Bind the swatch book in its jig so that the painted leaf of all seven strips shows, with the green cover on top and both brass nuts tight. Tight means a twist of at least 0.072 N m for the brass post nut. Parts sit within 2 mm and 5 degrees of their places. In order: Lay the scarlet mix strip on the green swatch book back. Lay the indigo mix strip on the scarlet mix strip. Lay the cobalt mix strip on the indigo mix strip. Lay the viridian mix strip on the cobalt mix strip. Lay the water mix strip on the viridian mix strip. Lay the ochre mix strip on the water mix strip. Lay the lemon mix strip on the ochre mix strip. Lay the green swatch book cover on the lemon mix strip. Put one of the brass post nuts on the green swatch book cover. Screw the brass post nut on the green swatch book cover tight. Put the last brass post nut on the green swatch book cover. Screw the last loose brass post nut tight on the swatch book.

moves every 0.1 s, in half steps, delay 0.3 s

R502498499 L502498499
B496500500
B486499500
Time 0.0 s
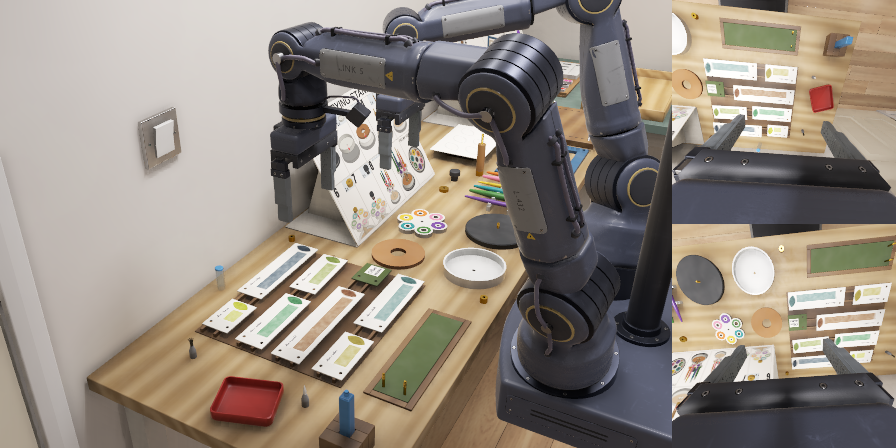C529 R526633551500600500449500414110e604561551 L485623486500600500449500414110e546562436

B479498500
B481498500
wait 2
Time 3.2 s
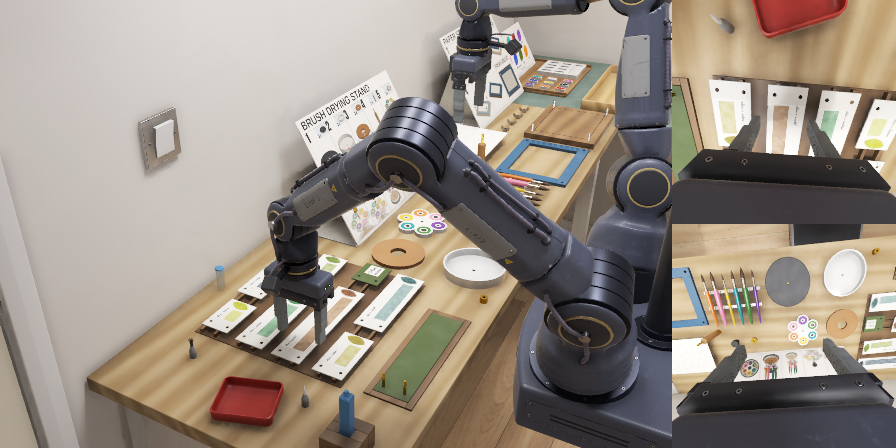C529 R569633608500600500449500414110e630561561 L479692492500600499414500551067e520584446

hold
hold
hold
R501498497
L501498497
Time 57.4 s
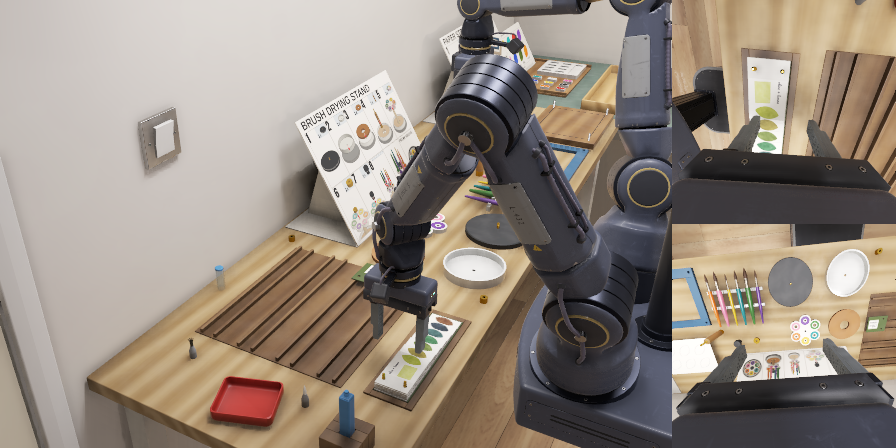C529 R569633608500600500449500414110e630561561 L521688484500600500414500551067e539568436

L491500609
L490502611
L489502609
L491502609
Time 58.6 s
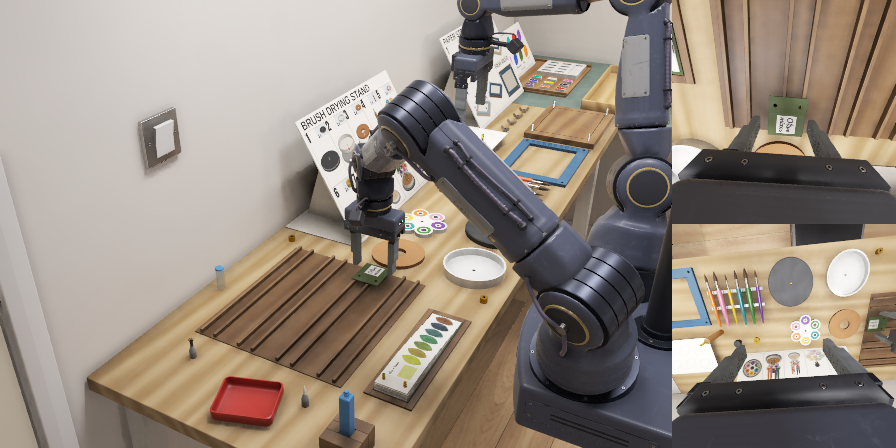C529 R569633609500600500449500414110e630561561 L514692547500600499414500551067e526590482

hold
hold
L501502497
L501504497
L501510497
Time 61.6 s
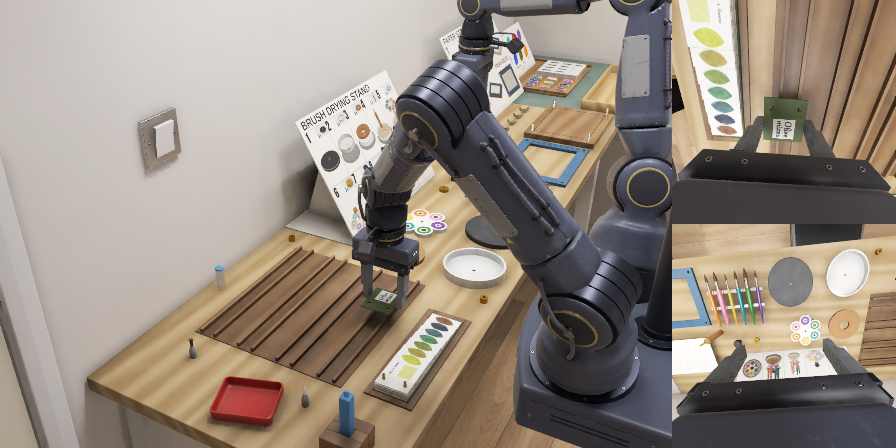C529 R569633609500600500449500414110e630561561 L517687509500600500414500551057e530575456

L510498395
L509500402
L507500414
L505504436
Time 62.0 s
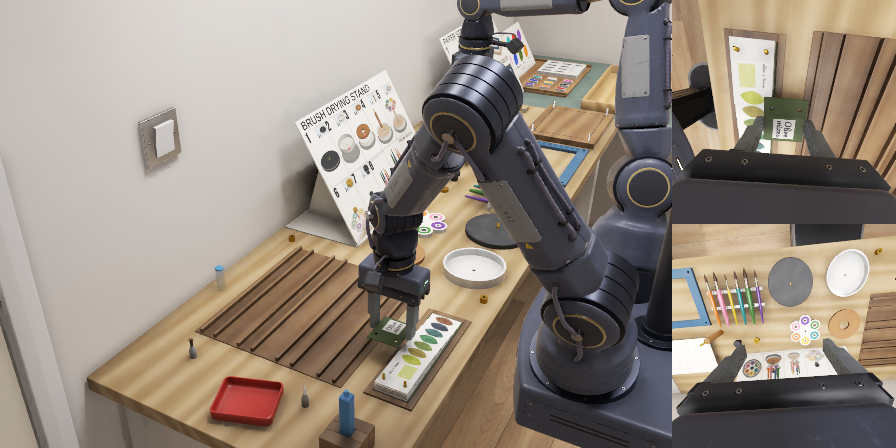C529 R569633608500600500449500414110e630561561 L519687484500600500414500551057e539568437

L506506455
L504506477
L501504491
L501502497
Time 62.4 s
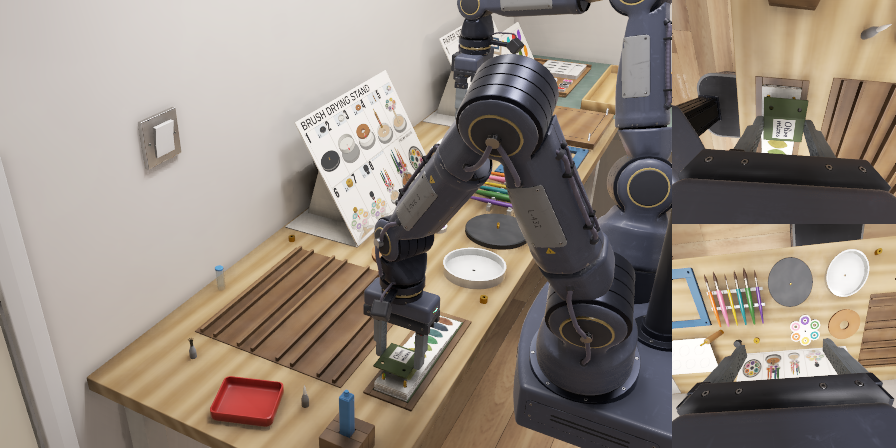C529 R569633608500600500449500414110e630561561 L521688470500600500414500551057e544566430

hold
hold
L502502499
hold
L500504500
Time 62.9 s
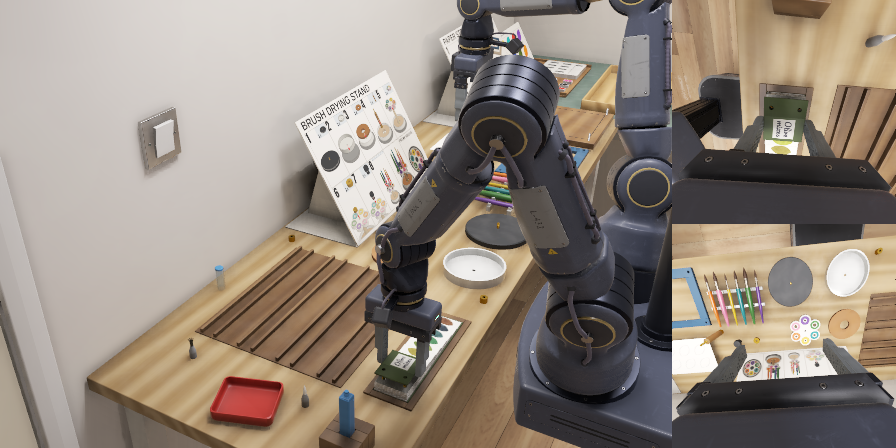C529 R569633608500600500449500414110e630561561 L521689468500600500414500551057e544566429

L500506500
L502506499
L502508499
L502510499
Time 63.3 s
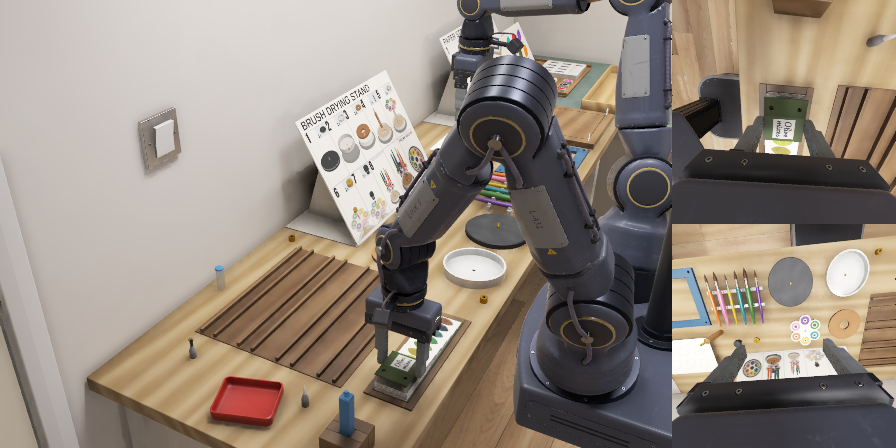C529 R569633608500600500449500414110e630561561 L521690468500600500414500551057e543566430

L502512499500500500514
L502506499500500500510
hold
hold
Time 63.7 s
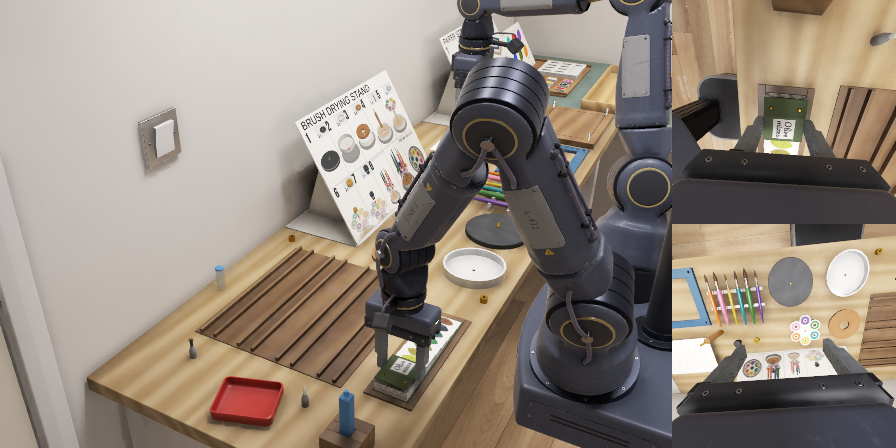C529 R569633608500600500449500414110e630561561 L521692468500600500414500551057e542567431

hold
hold
hold
hold
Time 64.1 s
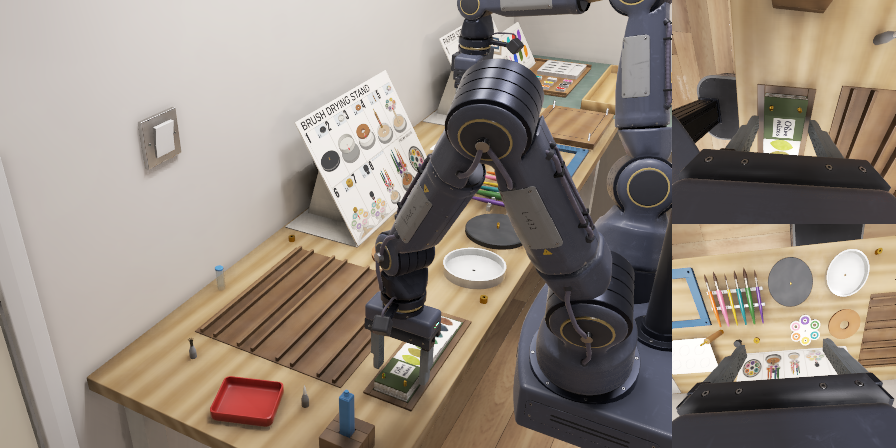C529 R569633608500600500449500414110e630561561 L521693468500600500414500551071e541568431

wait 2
L502496499
L500490500500498500500
L498478507500490500500
L493468520500478500460
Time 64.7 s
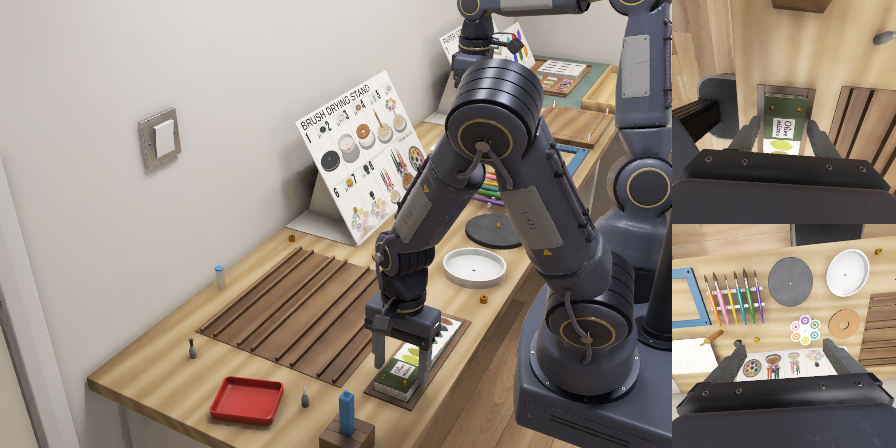C529 R569633608500600500449500414110e630561561 L521693468500600500414500551067e541568431

L482470546500452500460
L470478570500426500460
L460488591500406500462
L457496599500396500500
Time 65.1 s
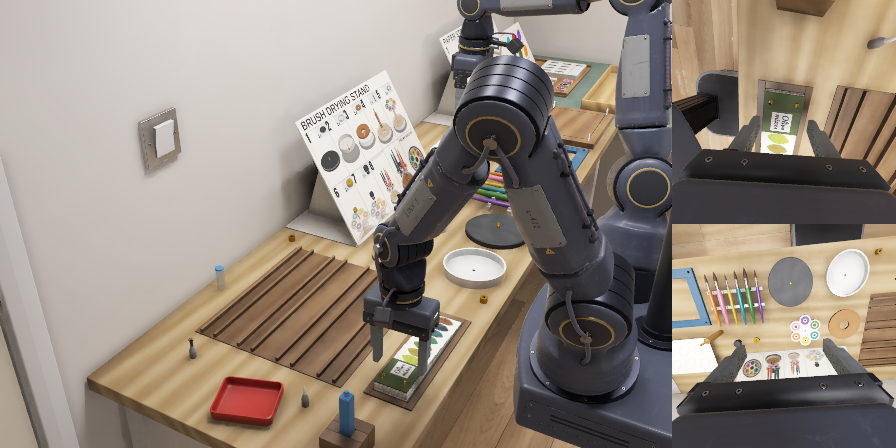C529 R569633608500600500449500414110e630561561 L520688470500600500410500544067e543566431

L458500600500394500500
L458498600497394499500
L458498600493392494500
L458500600489392489500
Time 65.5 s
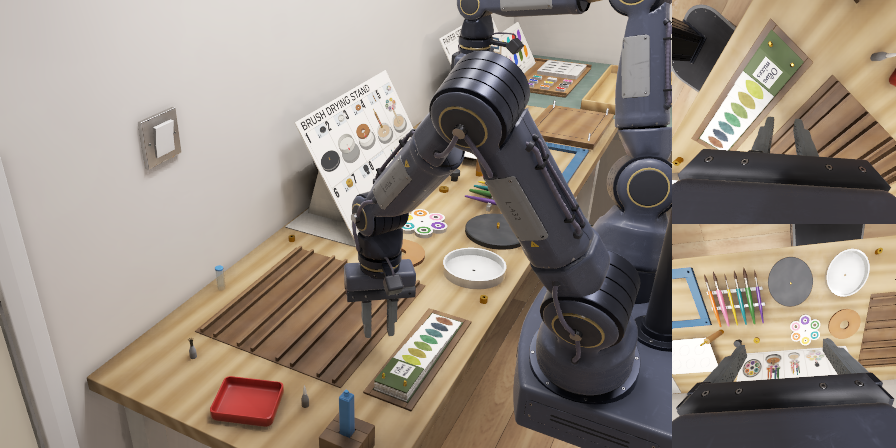C529 R569633608500600500449500414110e630561561 L510686491501600499404500472025e536570448

L457500603488392481500
L456498601490394474500e453572578
L456498601496392467500
L454500602502390463500
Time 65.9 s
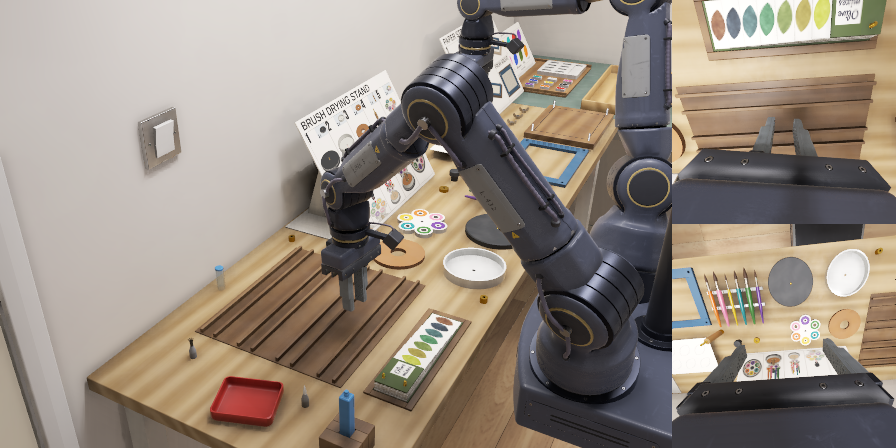C529 R569633609500600500449500414110e630561561 L501686513509600496453500412025e529578468

L453500600511392463500
L455498599517394467500
L456496601523392472500
L455496599526394479500
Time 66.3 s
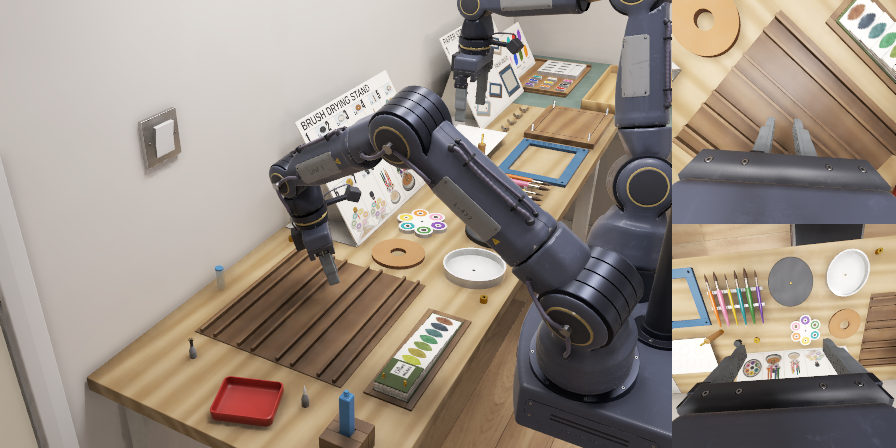C529 R569633609500600500449500414110e630561561 L491686535533594510530500405025e519595479

L451498601526392485500
L454500597523398493500
L460502591516410498500
L468508582509430501500
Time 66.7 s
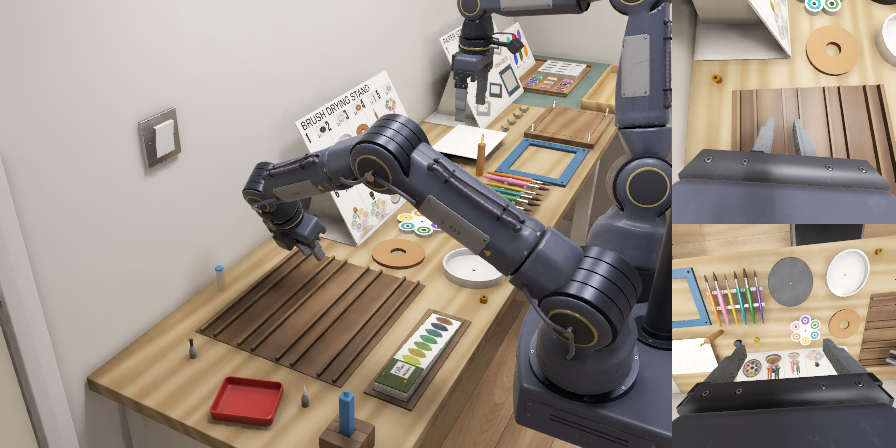C529 R569633608500600500449500414110e630561561 L483686554530584545584500446025e516600479

L474514570503456503500
L481520561501474504500
L487520548501488504500
L492520540
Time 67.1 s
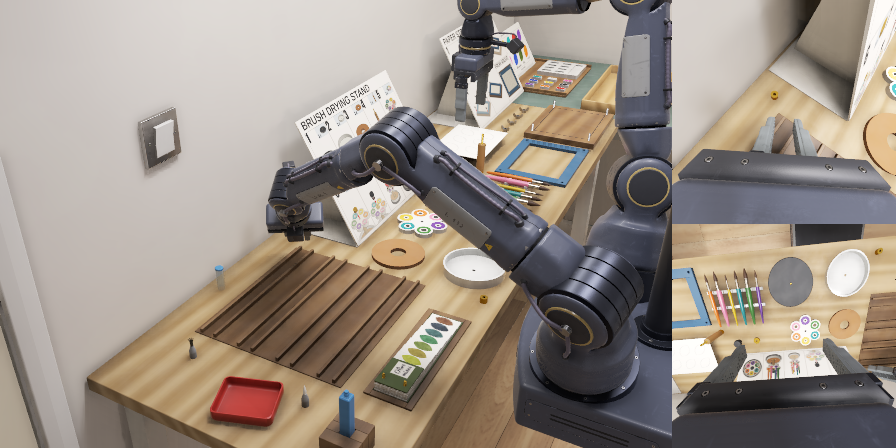C529 R569633609500600500449500414110e630561561 L474688575495577564599498510025e522602490

L494512524
L498504512
L499498503
hold
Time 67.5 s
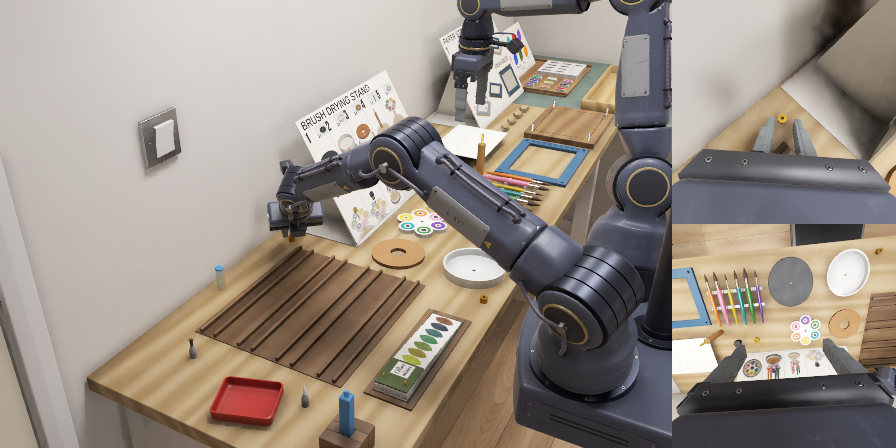C529 R569633609500600500449500414110e630561561 L471692585489577563598499518025e524608497

hold
hold
hold
hold
L499502498
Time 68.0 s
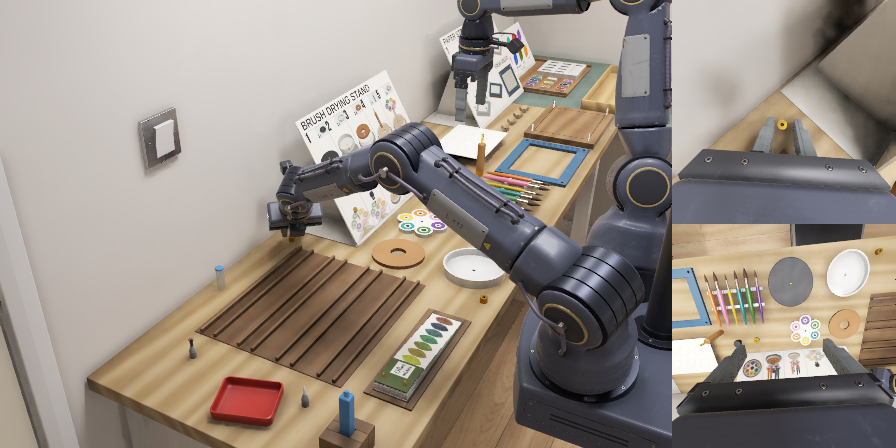C529 R569633609500600500449500414110e630561561 L471693587489577563598500518025e524610498

L498504501
L498510505
L497514508
L497512503
L498506501500498500492
hold
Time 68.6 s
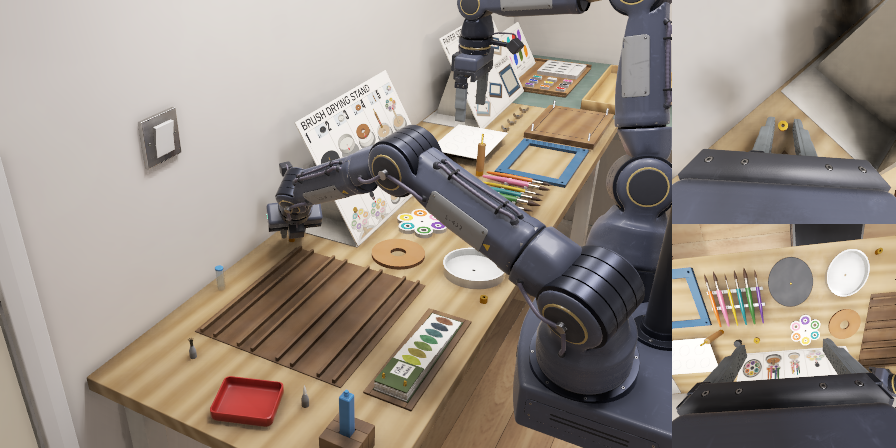C529 R569633609500600500449500414110e630561561 L470695588489577563598500517025e524613499

hold
hold
L501498497500502500492
L501498497500502500492
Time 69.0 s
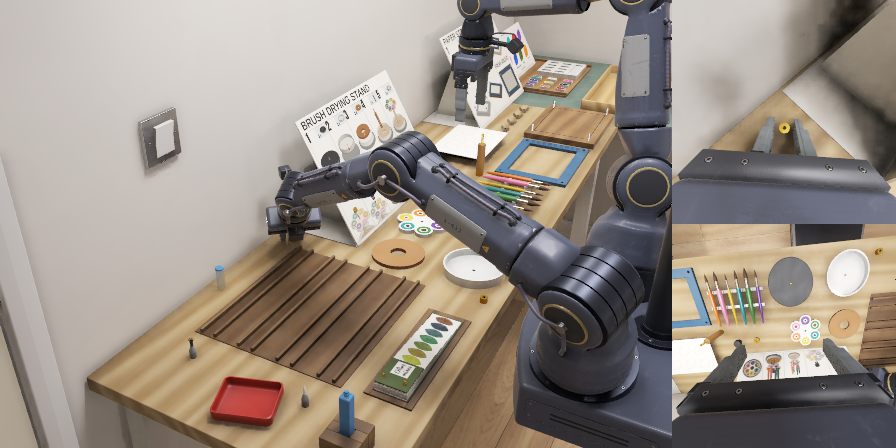C529 R569633609500600500449500414110e630561561 L470696588488577563598500518025e524615500

hold
hold
L501498497500498500494
L501496497
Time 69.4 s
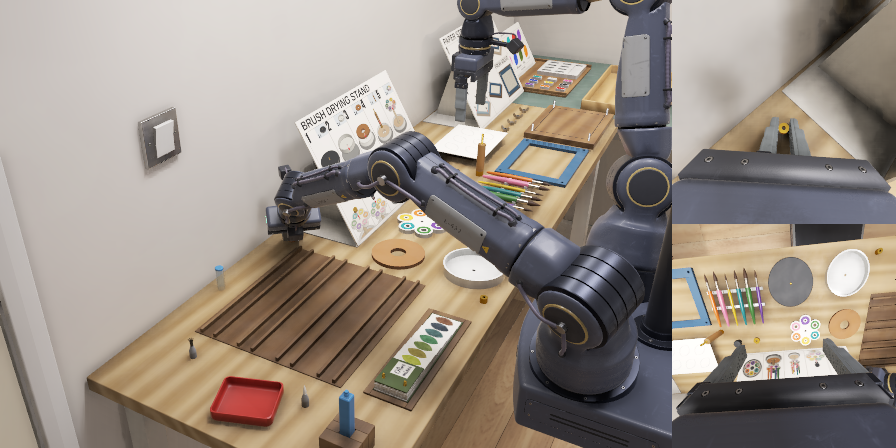C529 R569633609500600500449500414110e630561561 L470696588489577563598500517014e523615500

L500490496
L502478488
L506468476
L510462453500504500500
L515460430500508500500
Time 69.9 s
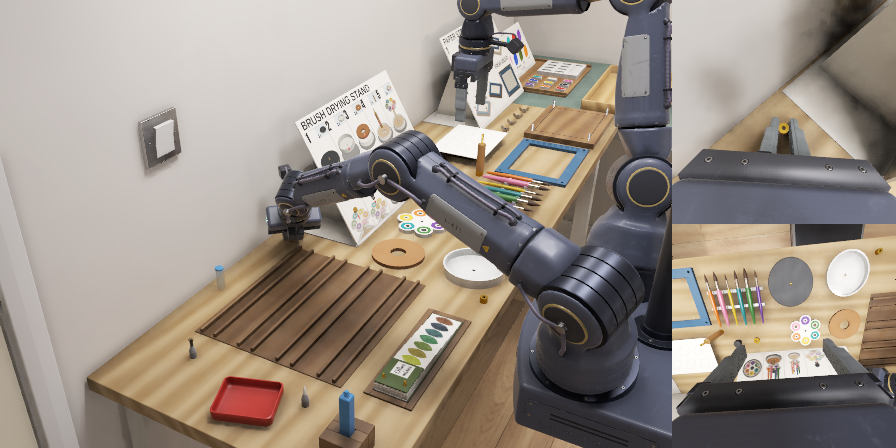C529 R569633609500600500449500414110e630561561 L470696588488577563598500518014e524614500

L521468412500518500500
L527478399500528500500
L532490395499538498500
L535494398499546498500
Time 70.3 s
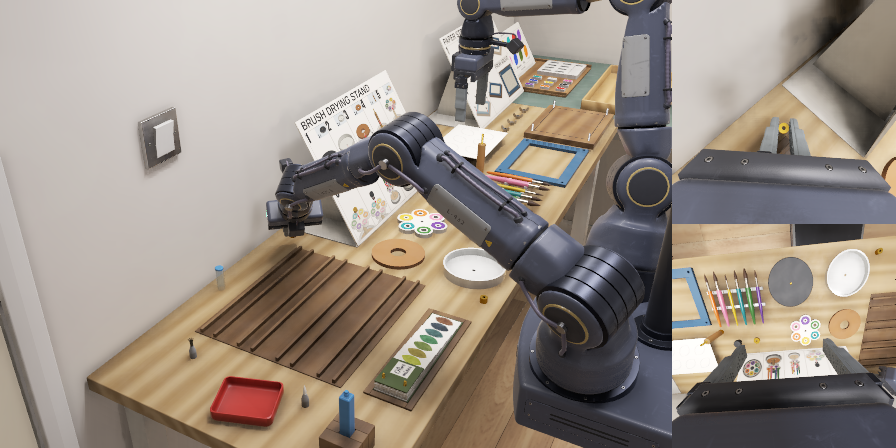C529 R569633609500600500449500414110e630561561 L472689579490577563599500516014e523603492

L537498397500550500500
L538498395500552500500
L538498395499552498500
L537498397499552498500
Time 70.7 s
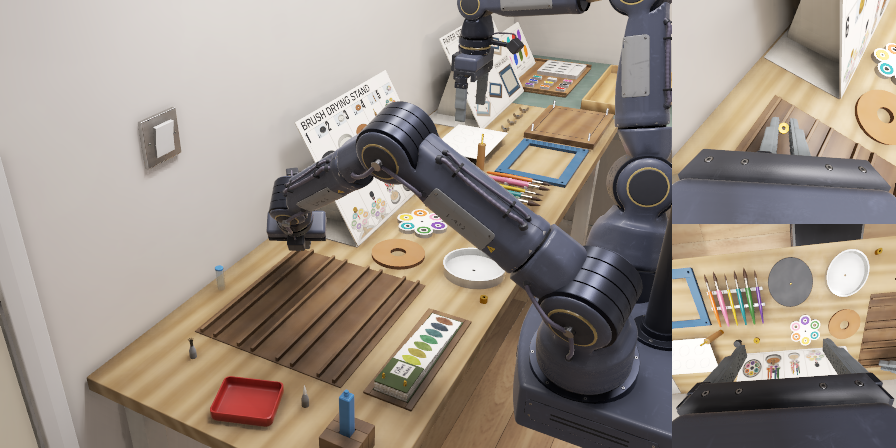C529 R569633608500600500449500414110e630561561 L478686558506577564600500490014e518594474

L536500394499552498500
L536498395499550498500
L538498395499552498500
L538498395500552500500
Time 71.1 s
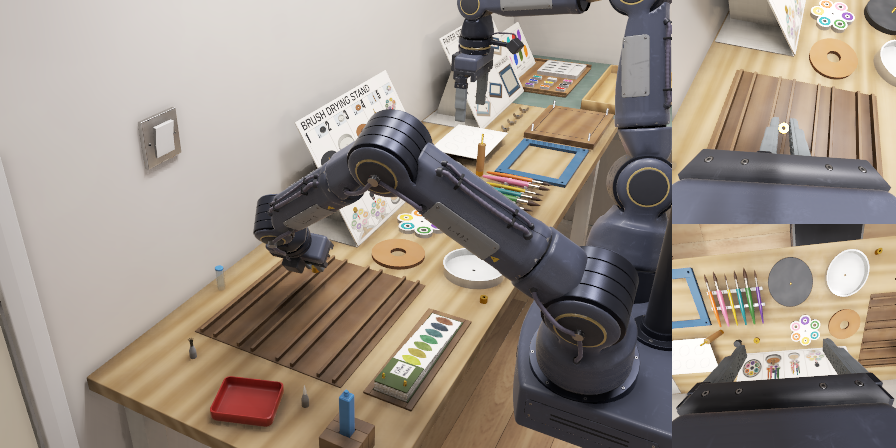C529 R569633608500600500449500414110e630561561 L487685534531577556587501451014e514592457

L536500395500552500500
L536500395499550498500
L537500393497552499500
L536498394498552501500
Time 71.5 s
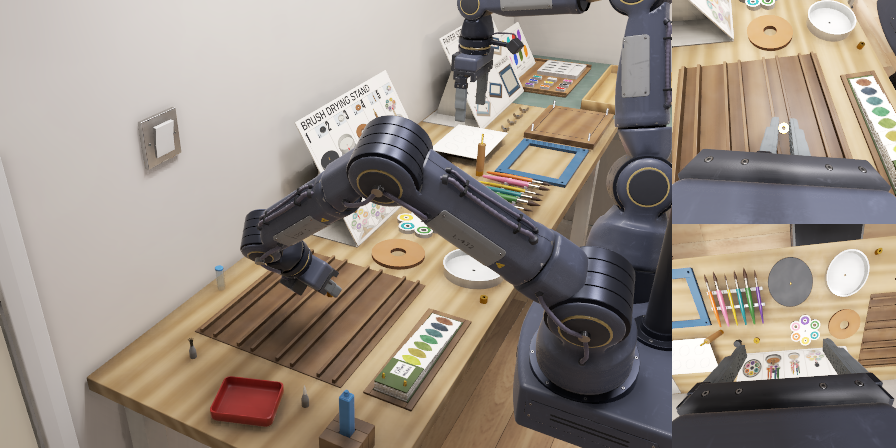C529 R569633608500600500449500414110e630561561 L495685512549577541564501423014e514590449

L537498393498552501500
L536498395497550499500
L534498401499550498500
L531500410499546498500
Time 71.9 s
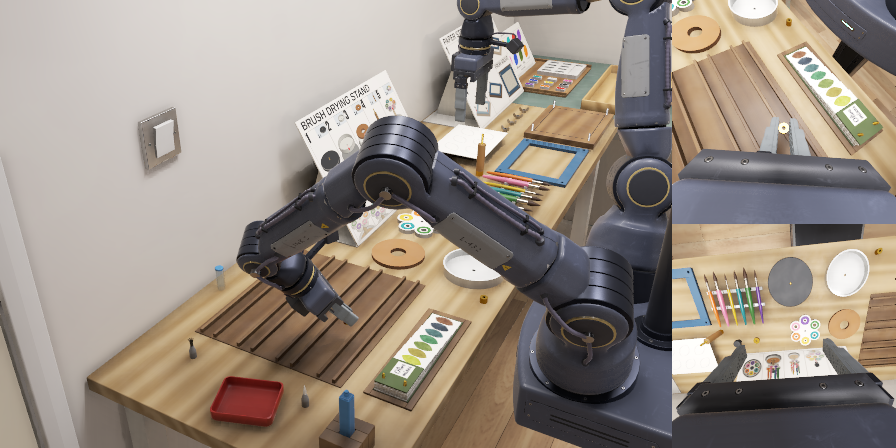C529 R569633608500600500449500414110e630561561 L502685493560577523535501406014e516588445

L525502426498536501500
L518504448498524501500e505496485
L510504470498514501500
L506504487500506500500
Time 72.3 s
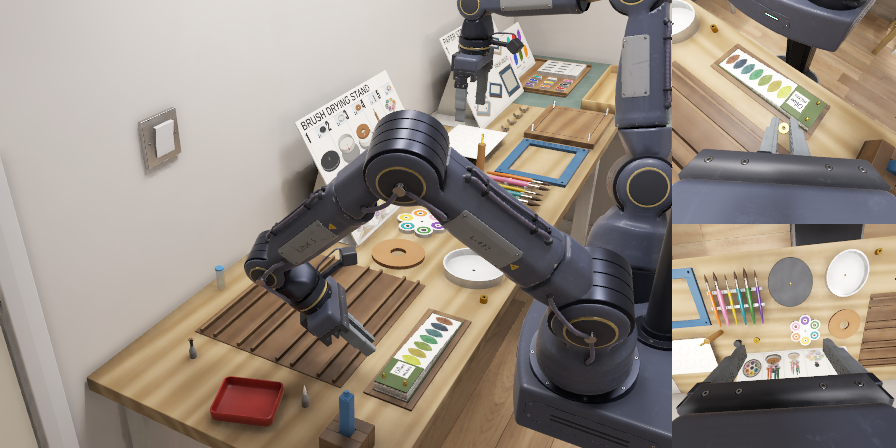C529 R569633608500600500449500414110e630561561 L510685471564577499498501400014e519584440

L502502495500502500500
hold
hold
hold
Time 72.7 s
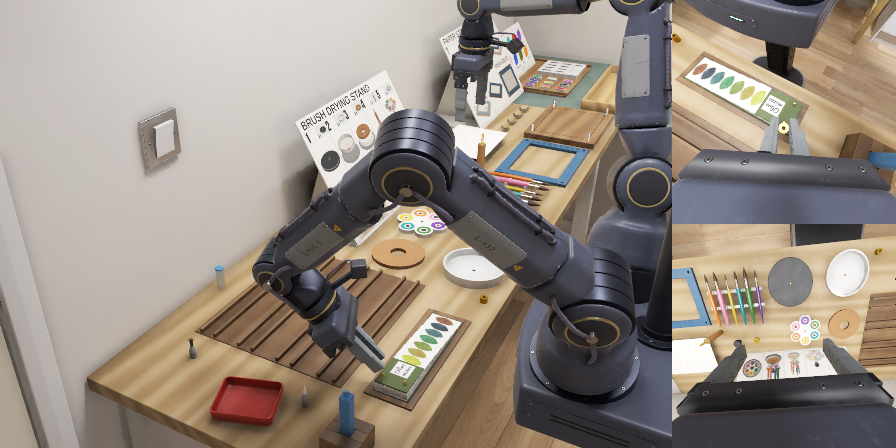C529 R569633608500600500449500414110e630561561 L512686466564577493489500401014e519584438

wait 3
L510500498
L516502498
L516504498
L513506499
L508508499
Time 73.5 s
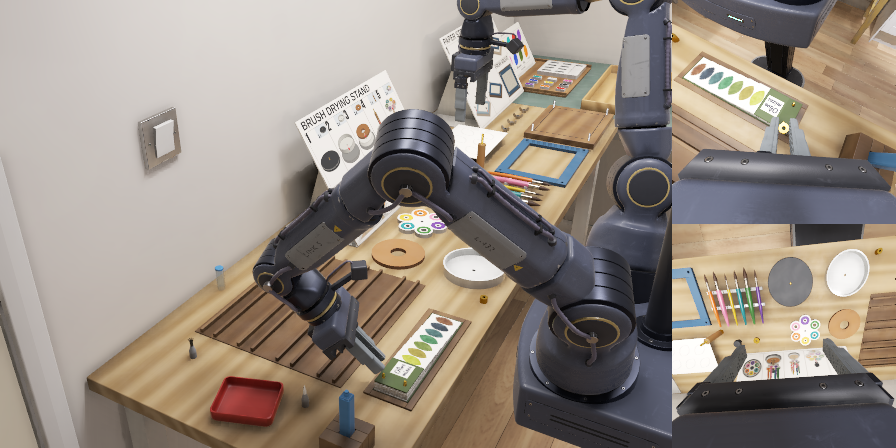C529 R569633608500600500449500414110e630561561 L513686465564577493489500401014e519584438

L504508499
L502508499
L500508500
L502508499
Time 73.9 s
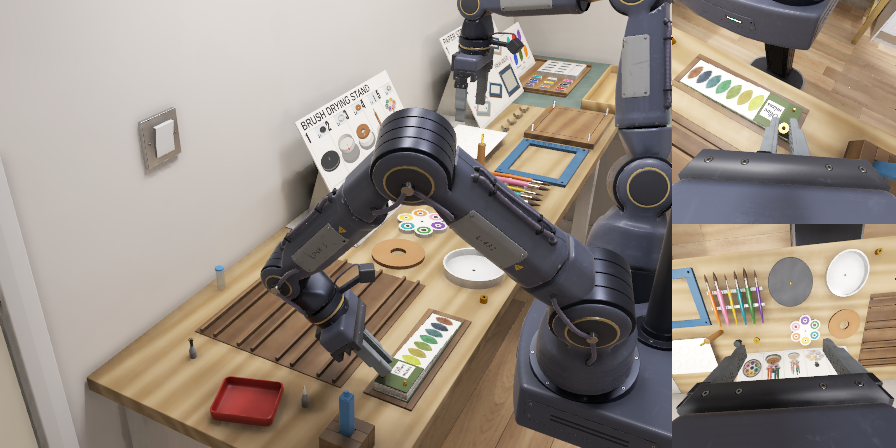C529 R569633608500600500449500414110e630561561 L515687465564577493489500401014e520584438

L502506499
L502504499
hold
hold
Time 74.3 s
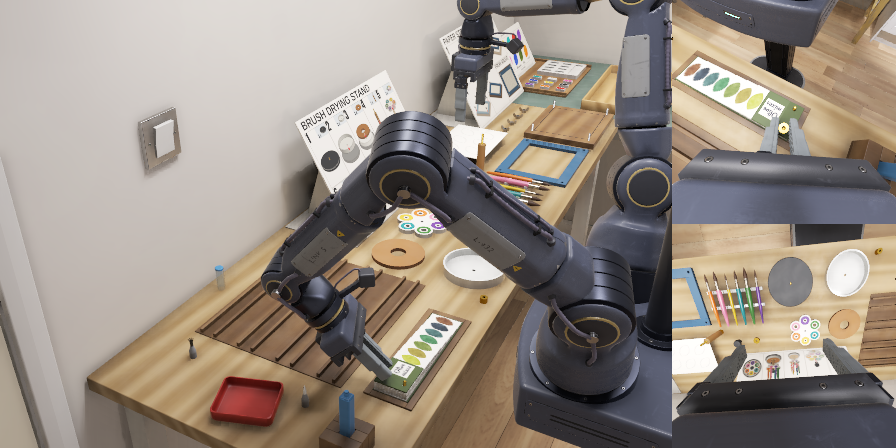C529 R569633608500600500449500414110e630561561 L515689465564577493489500401014e519585439

L502502499500500500514
L502502499500500500512
hold
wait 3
L502498499501492504500
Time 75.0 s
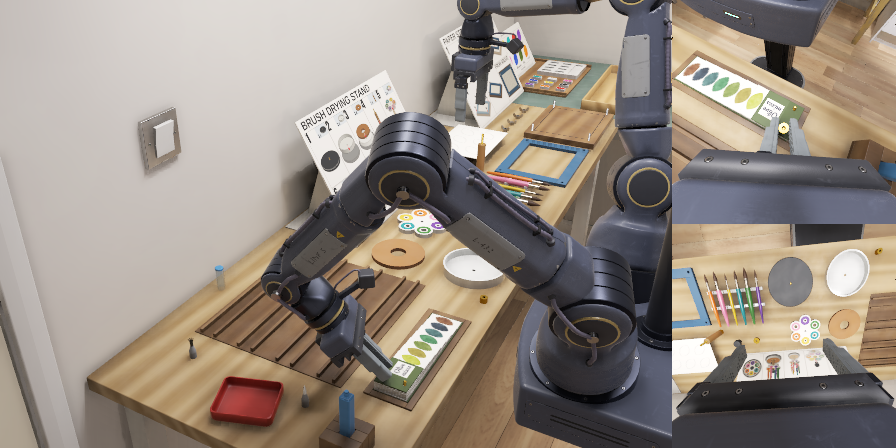C529 R569633608500600500449500414110e630561561 L515690465564577493489500401016e518585439

L500498500502480510500
L499496498499458520500
L500496500496436529500
L500496500491416536500
